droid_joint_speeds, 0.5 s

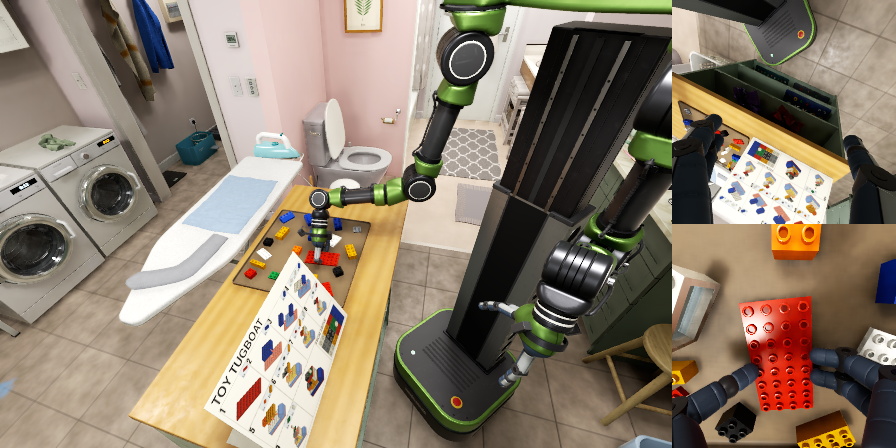R joints 40 4 78 41 -82 88, 434 -426 13, 0 1 -100, -69 -72 -1, 48, tips 0 -33 130, 12 32 131, -12 32 131. L joints 6 -16 142 -9 -101 -128, 361 211 262, 4 -40 -92, 56 77 -31, 126, tips 0 75 145, 12 -74 147, -12 -74 147. Torso joints 799. Base. Camera 787 325 880, -37 -66 -65, -84 54 -6

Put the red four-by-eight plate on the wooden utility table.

[0.00, 0.01, -0.01, 0.00, 0.00, 0.00, 0.68, 0.000, 0.009, -0.001, 0.000, -0.010, -0.001, 0.000, -0.010, -0.001, 0.00, 0.00, 0.00, 0.00, 0.00, 0.00, 0.00, 0.000, 0.000, 0.000, 0.000, 0.000, 0.000, 0.000, 0.000, 0.000, 0.000, 0.000, 0.000, 0.000]
